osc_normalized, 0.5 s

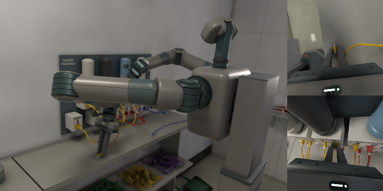R 645 79 221, 50 27 -82, 1 -95 -31, 14. L 468 318 24, 0 22 -97, 100 1 0, 21. Camera -341 969 590, 63 -74 -25, -75 -66 6

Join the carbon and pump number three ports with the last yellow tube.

[0.000, 0.000, 0.000, 0.000, 0.000, 0.000, 1.00, 0.003, 0.003, -0.007, -0.001, 0.003, 0.000, 1.00]
